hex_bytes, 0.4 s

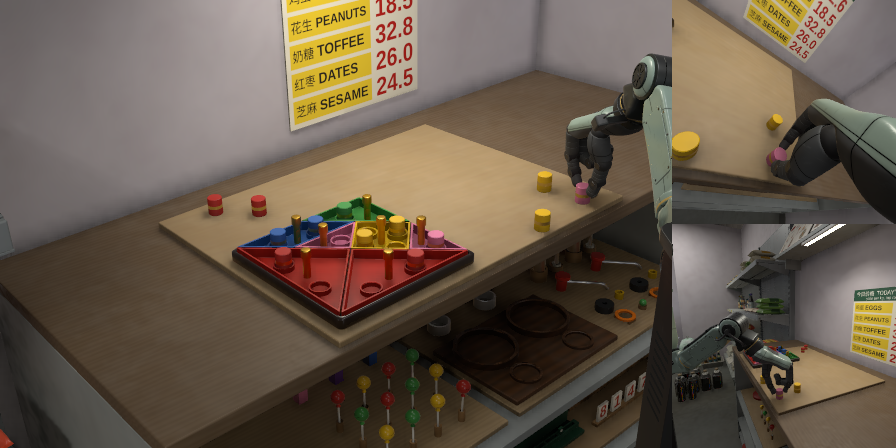R 406 677 1418, -2 100 5, -37 -5 93, 10, tips 19 36 149, 21 77 150, 8 52 88, -13 48 79. Base. Camera 726, -2 46 89, 100 4 0

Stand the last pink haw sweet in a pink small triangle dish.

80C80479B800800800FFF80C81C80680C7EC8058018037C18008017D2800800800
